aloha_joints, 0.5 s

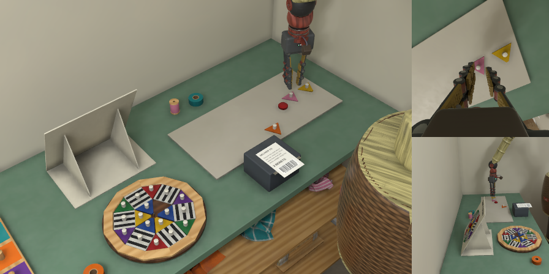R joints 36 38 33 78 2 32 5, 531 -358 77, 0 2 -100, -67 -74 -1, 24. Torso joints 369. Camera -24 866 1066, 44 -58 -68, -82 -57 -5
[0.628, 0.665, 0.575, 1.356, 0.027, 0.550, 0.087, 0.18, 0.369]

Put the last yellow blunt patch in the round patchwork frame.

[0.723, 0.747, 0.543, 1.266, 0.001, 0.584, -0.127, 0.18, 0.369]
